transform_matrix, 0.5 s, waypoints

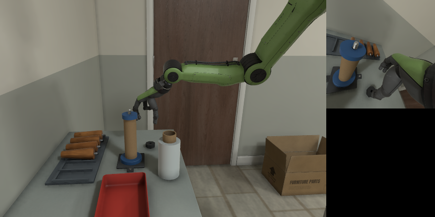R 562 -387 940, 0 0 -100, 79 -61 0, 67, tips 15 6 125, 24 88 126, 6 87 125, -10 40 64. Camera 599 451 1251, -12 -95 -30, -99 12 1
matrix: 0.610 0.793 0.005 0.562 0.793 -0.610 0.000 -0.387 0.003 0.004 -1.000 0.940; gripper: 0.067; thumb: 0.015 0.006 0.125; index: 0.024 0.088 0.126; middle: 0.006 0.087 0.125; ring: -0.010 0.040 0.064

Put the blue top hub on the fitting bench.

matrix: 0.466 0.885 0.000 0.612 0.885 -0.466 0.003 -0.320 0.003 -0.001 -1.000 1.020; thumb: 0.015 0.005 0.125; ring: -0.010 0.040 0.065
